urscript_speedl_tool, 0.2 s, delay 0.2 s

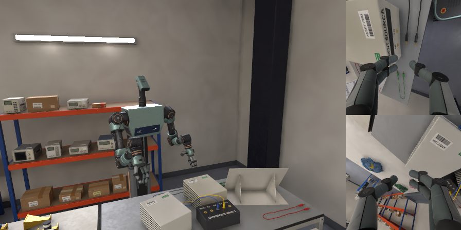R -194 608 1109, 23 84 -48, 47 34 81, 24, tips 0 -21 145, 12 20 146, -12 20 146. L 149 749 1594, 23 94 -25, -31 32 90, 24, tips 0 21 145, 12 -20 147, -12 -20 147. Base. Camera 939, 0 19 98, 100 2 0

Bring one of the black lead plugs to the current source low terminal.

speedl(in_tool([-0.002, 0.000, 0.003, 0.00, 0.00, 0.00]), a=5) # right
rq_move(206) # right
set_thumb([0.000, 0.000, 0.000]) # right
set_index([0.000, 0.000, 0.000]) # right
set_middle([0.000, 0.000, 0.000]) # right
speedl(in_tool([0.020, 0.015, 0.180, -0.59, 0.25, -0.01]), a=5) # left
rq_move(207) # left
set_thumb([0.000, 0.000, 0.000]) # left
set_index([0.000, 0.000, 0.000]) # left
set_middle([0.000, 0.000, 0.000]) # left
set_base([0.000, -0.001, 0.00])
